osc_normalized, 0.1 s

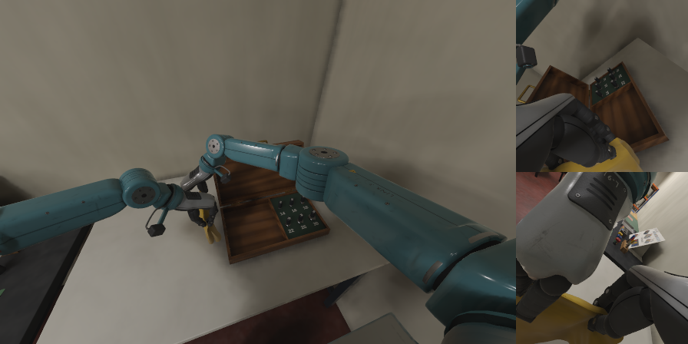R 559 48 985, 0 0 -100, 11 99 0, 0, tips 14 36 125, 24 50 126, 6 50 126. L 465 28 986, 0 0 -100, -29 96 0, 0, tips 14 -36 125, 24 -51 126, 7 -51 126. Base. Camera 128 -26 1440, 73 -23 -64, -31 -95 0

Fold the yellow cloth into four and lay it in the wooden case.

[0.000, 0.000, 0.000, 0.000, 0.000, 0.000, 1.00, 0.000, 0.000, 0.000, 0.000, 0.000, 0.000, 0.000, 0.000, 0.000, 0.000, 0.000, 0.000, 0.000, 0.000, 0.000, 1.00, 0.000, 0.000, 0.000, 0.000, 0.000, 0.000, 0.000, 0.000, 0.000, 0.000, 0.000, 0.000]
